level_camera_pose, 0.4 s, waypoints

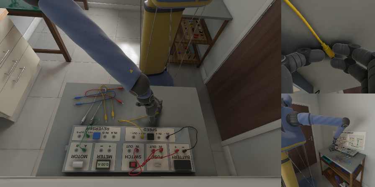R 159 786 331, 37 93 6, 25 -16 95, 11, tips 0 -18 158, 15 17 160, -15 15 160. Base. Camera 793, 7 86 51, 100 -8 0
R540696333537593506525484595011t500500500i500500500m500500500 B500500500

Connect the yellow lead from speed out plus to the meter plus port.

R540697333537593506525484595000t500505500i500493500m500492500
